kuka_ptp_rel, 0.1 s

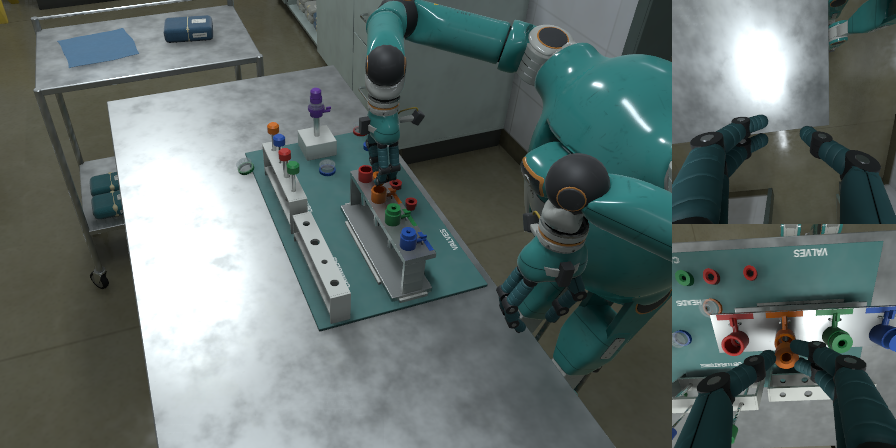R joints 100 60 -67 105 -79 95 158, 450 -142 180, 0 0 -100, -2 100 0, 16, tips 0 -17 144, 12 14 145, -12 18 147. L joints 95 92 -58 111 -70 102 -145, 400 337 251, 1 0 -100, -98 17 -1, 34, tips 0 26 145, 12 -25 147, -12 -25 146. Torso joints 464. Base. Camera 857 822 945, -23 -72 -65, -95 31 0

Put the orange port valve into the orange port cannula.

R: PTP_REL {A1 -0.23, A2 -0.02, A3 -0.56, A4 0.10, A5 -0.25, A6 -0.60, A7 -0.05}
R: GRIP(1.2)
L: PTP_REL {A1 -0.12, A2 -0.07, A3 -0.08, A4 -0.03, A5 -0.06, A6 -0.07, A7 -0.03}
L: GRIP(34.1)
